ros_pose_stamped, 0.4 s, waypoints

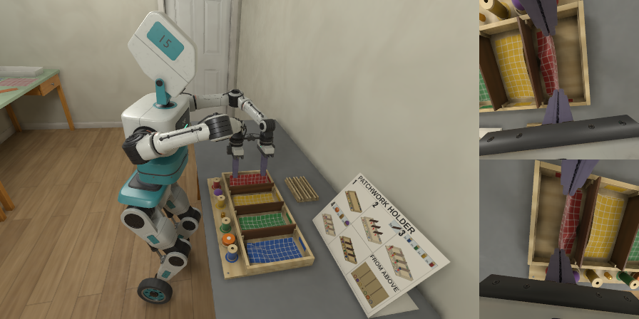R 391 25 70, 4 -11 -99, 30 -95 12, 2. L 533 71 70, 3 -11 -99, -30 95 -12, 2. Base. Camera 456 -982 803, -4 84 -53, 99 9 7
right_pose: {position: {x: 0.3912, y: 0.0250, z: 0.0700}, orientation: {x: 0.986, y: 0.153, z: 0.009, w: 0.059}}
right_gripper: {position: 0.0019}
left_pose: {position: {x: 0.5331, y: 0.0705, z: 0.0700}, orientation: {x: -0.155, y: 0.986, z: -0.059, w: 0.008}}
left_gripper: {position: 0.0019}
base: {forward: 0.0000, left: 0.0000, turn_left: 0.000}

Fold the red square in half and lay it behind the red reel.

right_pose: {position: {x: 0.3896, y: 0.0265, z: 0.0681}, orientation: {x: 0.986, y: 0.153, z: 0.009, w: 0.059}}
right_gripper: {position: 0.0016}
left_pose: {position: {x: 0.5324, y: 0.0716, z: 0.0680}, orientation: {x: -0.154, y: 0.986, z: -0.059, w: 0.009}}
left_gripper: {position: 0.0007}
base: {forward: 0.0000, left: 0.0001, turn_left: 0.000}
